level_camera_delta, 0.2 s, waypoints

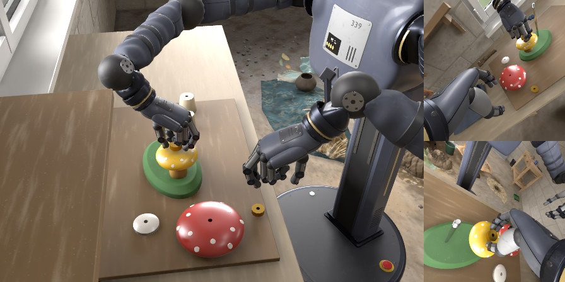R -90 654 781, 1 100 0, 100 -1 -6, 32, tips 15 23 124, 24 70 125, 6 70 125, -10 40 66, -21 39 59. L 112 578 586, 0 100 0, 100 0 -1, 54, tips 15 -12 124, 23 -81 125, 6 -81 126, -10 -40 66, -21 -39 59. Base. Camera 793, -1 64 77, 100 1 0

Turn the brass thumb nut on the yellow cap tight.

R499500501501497501491t500505500i500495500m500496500r500500500l500500500 L500500501500500500501t500500500i500500500m499499500r500500499l500500499
